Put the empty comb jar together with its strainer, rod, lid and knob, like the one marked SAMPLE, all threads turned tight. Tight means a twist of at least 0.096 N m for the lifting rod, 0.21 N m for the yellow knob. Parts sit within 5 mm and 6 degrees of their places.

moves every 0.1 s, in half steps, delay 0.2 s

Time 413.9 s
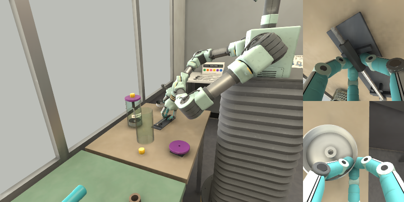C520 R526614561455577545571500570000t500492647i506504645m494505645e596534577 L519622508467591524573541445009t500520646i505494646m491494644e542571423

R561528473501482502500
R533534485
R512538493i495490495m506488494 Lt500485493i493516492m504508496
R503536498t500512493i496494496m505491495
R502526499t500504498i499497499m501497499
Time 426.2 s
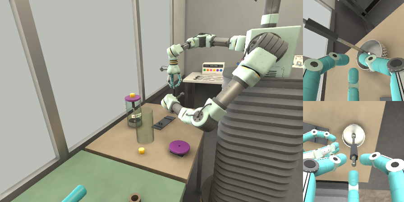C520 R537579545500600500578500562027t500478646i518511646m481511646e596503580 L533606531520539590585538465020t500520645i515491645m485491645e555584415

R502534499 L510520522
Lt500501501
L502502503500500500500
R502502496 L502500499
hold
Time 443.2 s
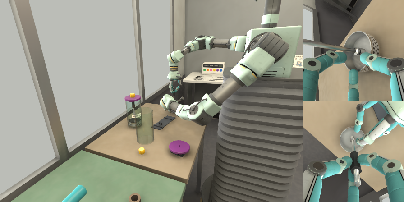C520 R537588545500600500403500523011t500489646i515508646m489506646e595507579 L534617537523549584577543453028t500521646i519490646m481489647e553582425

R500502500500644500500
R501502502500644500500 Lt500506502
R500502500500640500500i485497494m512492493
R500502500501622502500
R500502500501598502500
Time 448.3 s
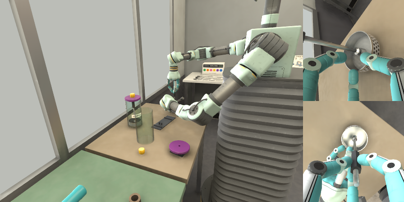C520 R537588545500600500588500452011t500489646i515508646m488505646e598527581 L534617537523549584577543453027t500522647i519490646m481489646e553582425

R501502497500644500500 Lm493502502
R501502497500644500500i487495494
R501502497498644501500
R502502499498644501500
R502502499500644500500
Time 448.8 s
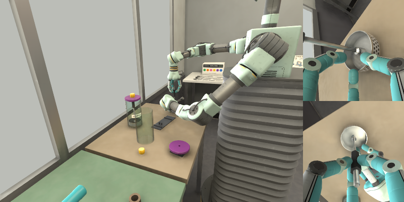C520 R537588545500600500500500400010t500489645i514507645m488504646e597519581 L534617537523549584577543453027t500522647i519490646m481489647e553582425

R500502500500644500500
R500502500500644500500
R500502500500644500500
R500504500500644500500
R500502500500644500500
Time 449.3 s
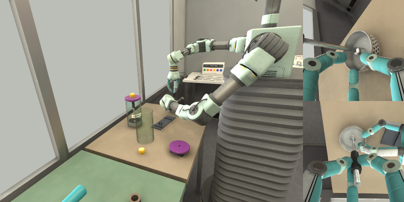C520 R537588545500600500413500451010t500489645i514508646m488504646e596512580 L534617537523549584577543453027t500521647i519490646m481489647e553582425

R500502500501644502500
R500502500501644502500 Lt500507502m494501501
R500502500501644502500
R500502500498644501500
R501502502498644501500
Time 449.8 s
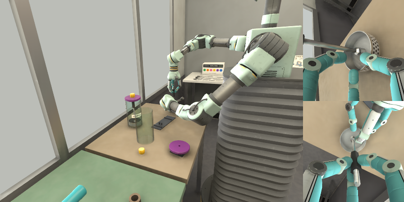C520 R537588545500600500415500552010t500489645i514507646m488504645e594504578 L534617537523549584577543454027t500521646i519490646m481489647e553582425

R499502503498640501500
R498502501500622500500i487496493m512496494
R498502501500598500500
R500500500500560500500
hold
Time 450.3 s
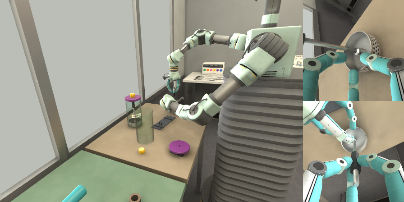C520 R537588545500600500501500600010t500489645i514508645m487504646e592496575 L534617537523549584577543454027t500521646i519490646m481489647e553582426

R501500502i488494494m514497494
Lt500507501m494501501
R500500500501500502500
hold
Lt500505502i499500500m497501501
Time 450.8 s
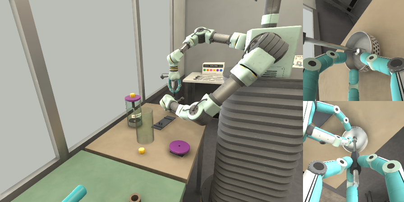C520 R537588545500600499527500596010t500489645i513509645m487504646e591494573 L534617537523549584577543454027t500522646i519490646m481489646e553582426

Lt500498500i495502498m504503498
R499500503500494500500t500505497i491495495m511498495 Lt500494498i490505496m510506496
R501500502500472500500t500502499i497498498m504499498 Lt500492497i489506494m512508494
R500500500500446500500t500499500i501500500m499500500 L501512497t500496499i494504497m507505497
R503500498500410500500t500498500i501501500m498501500 Lt500501501i500500501m500500501
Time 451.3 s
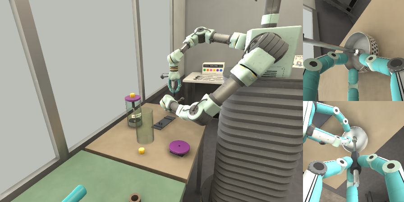C520 R537588545500600500527500596010t500490645i513509645m487504646e591494573 L534618537523549584577543453019t500518644i515491645m485491645e553582426

R503502498502384499500t500497500i502501500m497502500 L502508496t500511505i510494505m489494505
R503502498502370499500t500497500 Lt500513506
R502502499500404500500 Lt500515506m490495504
R502502499500448500500 Lt500515505m491496503
R502502499500502500500t500497500m500502500 L502502499500500500500t500515505m491497503
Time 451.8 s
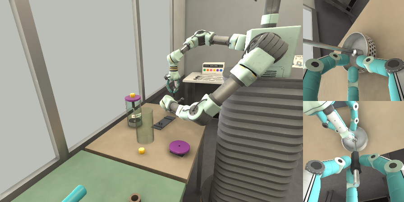C520 R537588545500600500465500594017t500486645i516510646m484505646e593499576 L534618537523549584577543453016t500515644i516491645m487491644e553582426

Rt500497501i499499501m500503501 Lt500515505m491497503
Rt500497501i500499501 Lt500515504
Rt500498501 Lt500513503m494499502
Rm500501500
Rt500498500i501500500m500502500 L505510497m497501501
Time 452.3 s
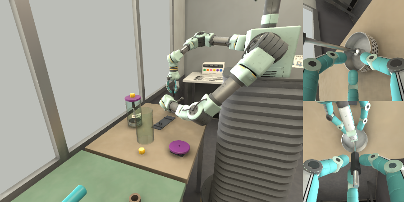C520 R537588545500600500451500587020t500483646i516510647m483508647e593501577 L533617537523549584577543454029t500522647i518489646m480487647e553582426

R501500502t500498500i502501500m499502500 L505508497
R499500505t500499500i501500500m500501500 L505502497t500509502
R498500508500482500500t500501500i499500500 L506500499t500508502m498501500
R499500505500456500500t500501500i499500500 L509498499497502502500m499502500
R501500502500420500500 L510498501t500505502m500502500
R503500501500388500500 L511500503t500503501m502501499
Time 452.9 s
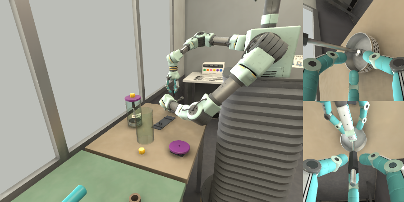C520 R537588546500600500447500585023t500481647i517510647m483510647e593501577 L533616537523549584577543454033t500527648i518489646m477488648e552582425

R503502498500368500500 L508506502498500501500t500500501m503500499
R503502498500360500500 L505512501t500499500m503500499
R503502498500358500500 L504516500t500498500
R503502501500356500500 L502520499t500499500
R500502500500356500500 L501520497t500499500m501500500
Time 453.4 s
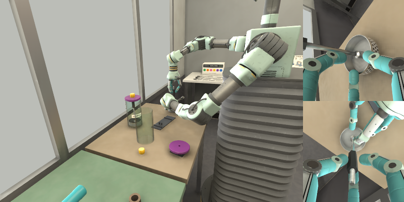C520 R537588546500600500401500516022t500481647i516510647m483510647e595507579 L535616538523550583577543453031t500526648i518489646m480489647e552581426

R500502500500356500500 L499522498
R500502500500358500500 L499524498
R500502500500356500500 L496524498
R500504500500356500500 L496524498
R500504500500356500500
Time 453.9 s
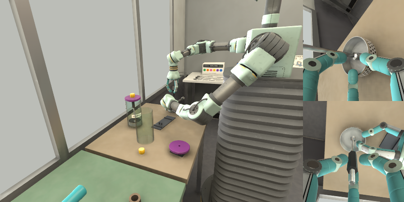C520 R537588546500600500438500422022t500481647i516510647m483510647e596516581 L535617538524549584577543453026t500520646i518489646m482488647e553582427

R500504500500358500500 Lt500505502m498501500
R498502501500358500500
R498504501500356500500 Lt500506502m498502500
R498502501500356500500 Lm497502500
R500504500500356500500 Lt500506503m497502501
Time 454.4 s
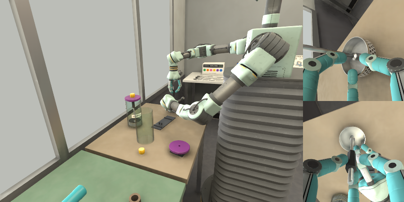C520 R537588546500600500538500407022t500481647i516510647m483510647e597523581 L535617538524549584577542453026t500520646i518489646m482488646e553582427

R502502499500356500500 Lt500507503
R500502500501356502500
R500502500500358500500 Lm496502501
R500502500500372500500 Lt500508503
R500502500500394500500
